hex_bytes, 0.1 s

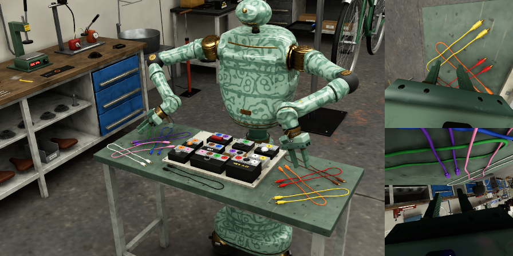R -307 948 1977, -81 57 -16, 19 -1 -98, 40. L 383 885 1472, 26 93 -27, -68 37 63, 40. Base. Camera 1877, -2 43 90, 100 5 0

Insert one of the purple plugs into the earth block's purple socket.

800800800800800800A3E7F88098178257B78DFA3E800800800
